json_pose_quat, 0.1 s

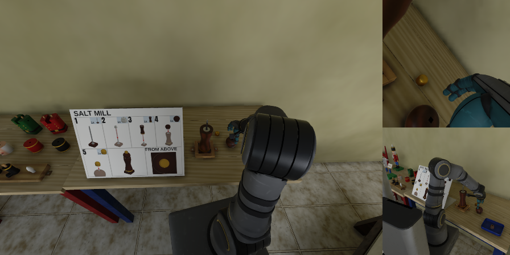R 426 -163 873, 0 -1 -100, 100 -8 0, 71, tips 13 -3 104, 20 81 105, 6 81 105. Base. Camera 16 140 1446, 65 -16 -74, -23 -97 0
{"arm": {"position": [0.426, -0.163, 0.873], "rotation": [0.002, 0.735, 0.678, -0.002], "gripper": 0.071, "thumb": [0.013, -0.003, 0.104], "index": [0.020, 0.081, 0.105], "middle": [0.006, 0.081, 0.105]}, "base": [0.000, 0.000, 0.000]}

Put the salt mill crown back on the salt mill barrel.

{"arm": {"position": [0.426, -0.163, 0.849], "rotation": [0.000, 0.735, 0.678, 0.001], "gripper": 0.065, "thumb": [0.013, 0.000, 0.105], "index": [0.020, 0.079, 0.105], "middle": [0.006, 0.079, 0.105]}}
